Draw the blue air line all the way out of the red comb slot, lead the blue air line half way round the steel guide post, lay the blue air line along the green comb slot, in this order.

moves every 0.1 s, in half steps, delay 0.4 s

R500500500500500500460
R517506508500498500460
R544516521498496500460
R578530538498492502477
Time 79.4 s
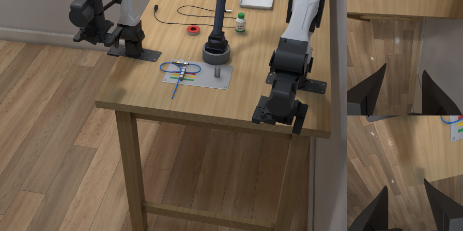C541 R439712581501600502594500466075 L567722495500600502594500466075

R607544551498490502500
R619556558498488502500
R618564562498490502500
R606566561500490502500
R595564556500492502500
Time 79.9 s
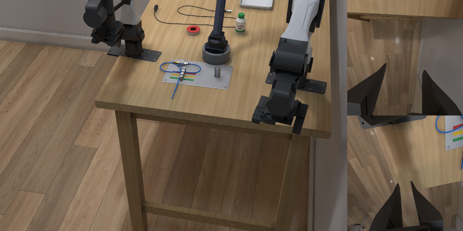C541 R449715585501600501595499469024 L567722495500600502594500466075

R577560548500492502500 L500500500
R560554538500494502500
R538540526
R517522514
hold
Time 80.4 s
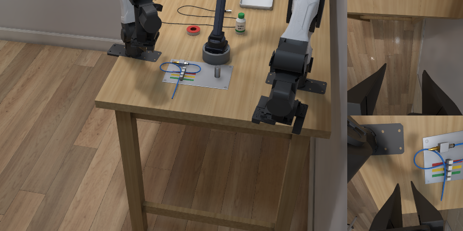C541 R475730598501600500597499477024 L567722495500600502594500466075

hold
R498506500500506502497
R504514502502542502497
R510526503504574500500
R508540503504568500500
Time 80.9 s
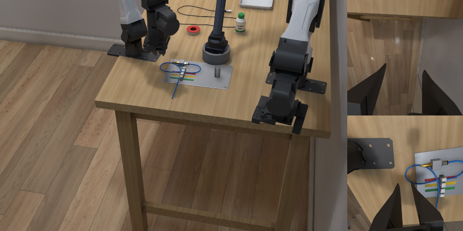C541 R482736603501600500598499479024 L567722495500600502594500466075

R502548500502538500500
R500544500500514500500
R500532500
R502524500
R500520500
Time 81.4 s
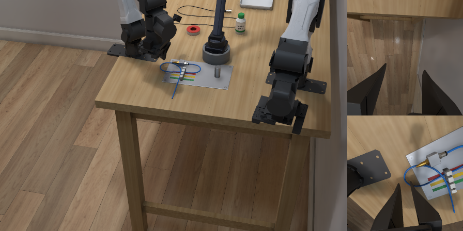C541 R483741603501600502584500446021 L567722495500600502594500466075

R498514500
R500508502
R500506502
hold
R498506502500502500479
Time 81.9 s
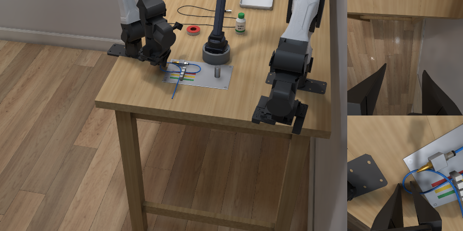C541 R483747603501600502582500443021 L567722495500600502594500466075

hold
R500506502
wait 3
R491494493504516502506
R488480483504532502500
R489468473502536500506
R495460469500526498500
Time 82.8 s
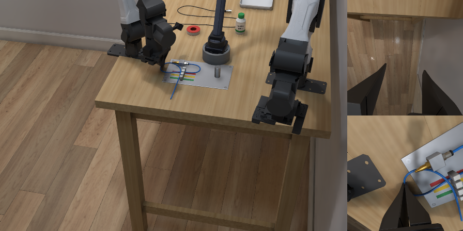C541 R484747602502600500582499443002 L567722495500600502594500466075

R501440472502504496500
R504420478505480494500
R504410478509442495500
R500416478511410495500
R496430476511390495500
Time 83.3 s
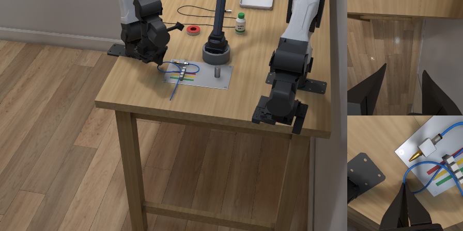C541 R482743599502600502571501429003 L567722495500600502594500466075

R493444475507380495500
R493456471502378496500
R493464467498378500500
R494472465498380504500
R494478463497378506500
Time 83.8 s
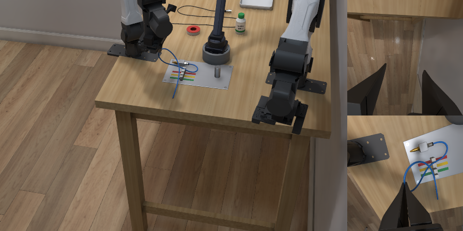C541 R482725594502599510596501472003 L567722495500600502594500466075

R498486460497378506500
R501492456500378504500
R505500454500378502500
R511508449502378502500
R520518444502376504500
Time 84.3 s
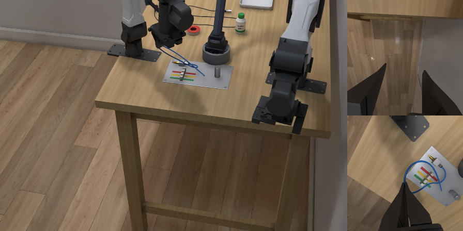C541 R480717586493599508576501564003 L567722495500600502594500466075

R526526440501380506500
R539540436504390504500
R549554435506406501500
R556572443506428497500
R555584457507446493500
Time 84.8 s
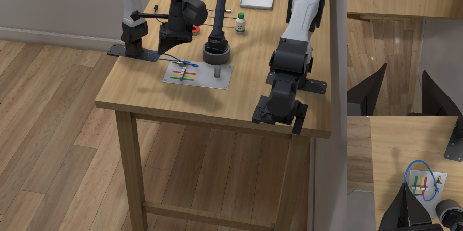C541 R483718575488599497488501599003 L567722495500600502594500466075

R541586470509466491500
R526580481511480491500
R513570489511490491500
R507560495511494493500
R500540498509498495500
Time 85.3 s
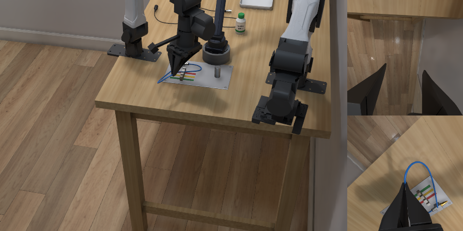C541 R494731562494600494426500567003 L567722495500600502594500466075

hold
hold
hold
hold
R500504502502498500521
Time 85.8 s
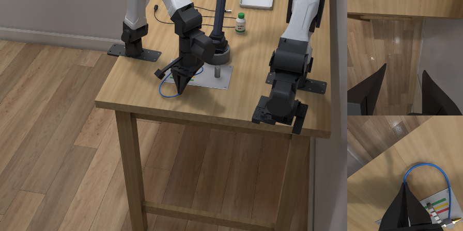C541 R498745558501600501420500560003 L567722495500600502594500466075

hold
R498504502502500500500
hold
R498500502502502500500 L498500504500504500460
R496478504502508500500 L478498520500520500460
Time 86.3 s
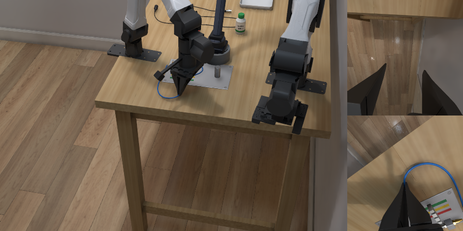C541 R498746558501600501420500560003 L567722495500600502594500466075

R491450505500518498500 L455496542500542500460
R473418509500540496500 L422494570500570502473
R448400517498562498500 L402494588498590502500
R417396530500582500500 L391494597498602502500
R395408541500592500500 L391492599498604502500
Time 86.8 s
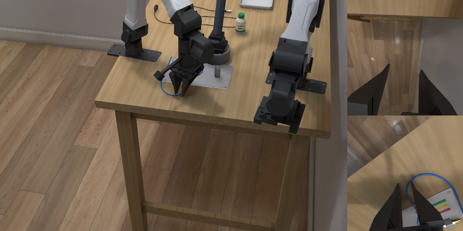C541 R497745559501600502421499561024 L566722496500600502593500462052

R378426548502604500500 L391494599498604502500
R372444551500612498500 L393494600498604502500
R372458551500618498500 L393494604498604500500
R374468551500620500500 L391496605498604500500
R376474554500622500500 L388498607498606500500
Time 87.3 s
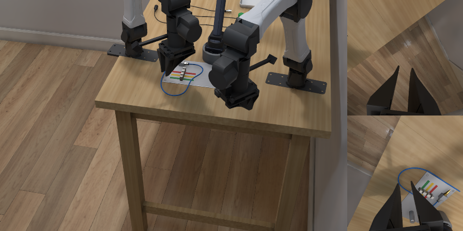C541 R483725564502600501461500592024 L543721515500600502546501411025

R382478552500620498500 L395502606498606500500
R386480551498622498500 L394506608498608502500
R395482547498618498500 L394512608498608502500
R412486539496602498500 L396522608496604502500
R432492531496580498500 L401530604496596502500
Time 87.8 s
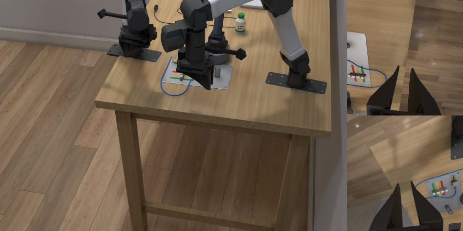C541 R453715574501600498551501586024 L517720539499600500465500406025

R460496520500548498500 L412544595498580500500
R485500509500522496500 L426552579498560500500
R498500502 L443552563498542500500
L459544546500530500500
R500498500500500500500 L475528528
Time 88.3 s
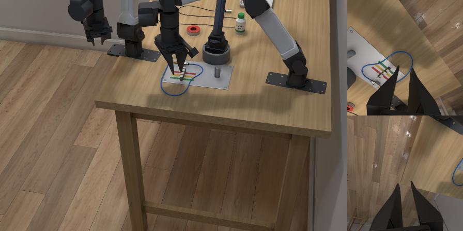C541 R430712584499600495599502517024 L493724563496600499407496464025

hold
hold
hold
L499524494500486500497
L504546484502472500500
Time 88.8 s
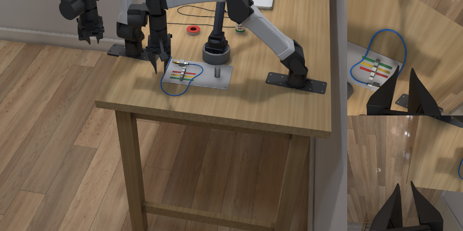C541 R428712585500600496600501508024 L480734577496600500400496497025

L505560488502474500500
L505558490
L503546494
L502534496
L502528496
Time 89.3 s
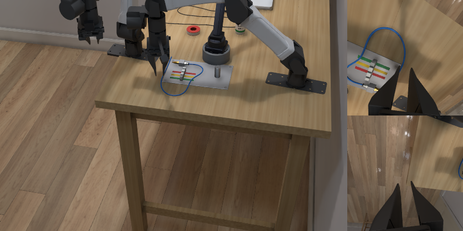C541 R428712585500600496600501508024 L480736576496600500400496491022

L500524496
L500520496
hold
hold
L500520496500498498479
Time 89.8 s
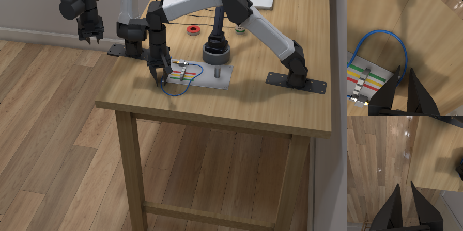C541 R428712585500600496600501508024 L481746575495600500402495483022

hold
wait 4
L503492488500488500506
L506464481502474498500
L515442475502448498506
L521430474502422502500
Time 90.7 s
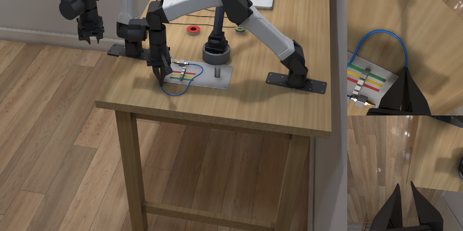C541 R428712585500600496600501508024 L481746575495600500402496483002

L533438477504398502500
L540454480504386500500
L542462480504380500500
L544464482504376502500
L548460485504376504500
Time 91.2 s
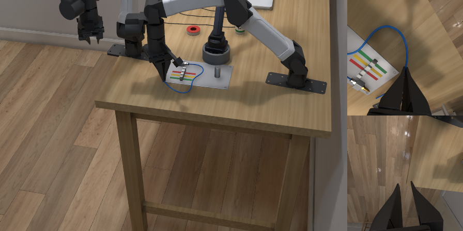C541 R428712585500600496600501508024 L484737571496600500415497448003

L560458488504378502500
L576446500506382501500
L591434513506386501500
L599426536504402500500
L601430557502422500500
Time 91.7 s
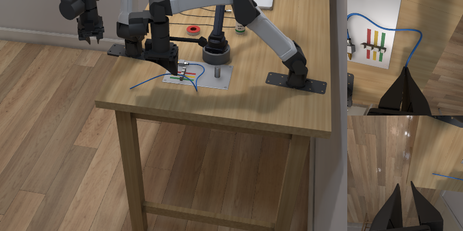C541 R428712585500600496600501508024 L495729567496600500496499400003

L603450571502448500500
L606474585502474498500
L609492592502494498500
L606502587502504498500
L600524565504504496500
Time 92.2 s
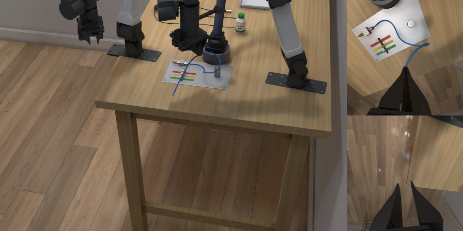C541 R428712585500600496600501508024 L513715572495600500564503424003

L589552535507502493500
L572584505514502483500
L554602481521504476500
L529600449525512468500
L508582420525522468500
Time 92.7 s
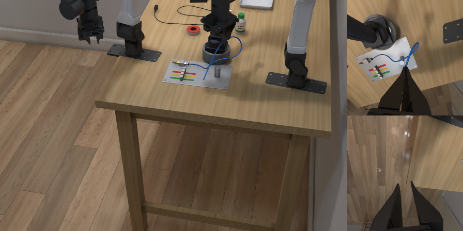C541 R428712585500600496600501508024 L539714592497600502571504430003

L484556400512544481500
L465532396500564498500
L431510406493566513500
L405502424490558517500
L394504437492552521500
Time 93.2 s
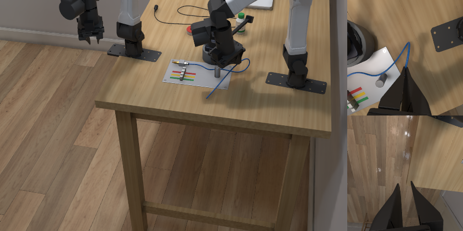C541 R428712585500600496600501508024 L547735582519597517564501423003

L392512439493552525500
L389518448495558534500
L387516464498564538500
L390506497504582539500
L400494532510598535500
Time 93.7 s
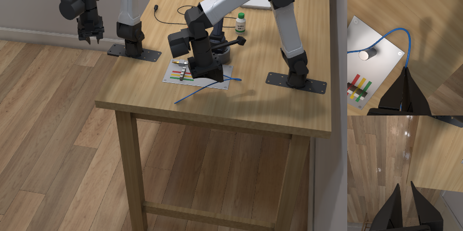C541 R428712585500600496600501508024 L532737565514599504525500403003

L416488572513604531500
L430488589511598527500
L447496587504576519500
L454500576495554512500
L459502570488538501500
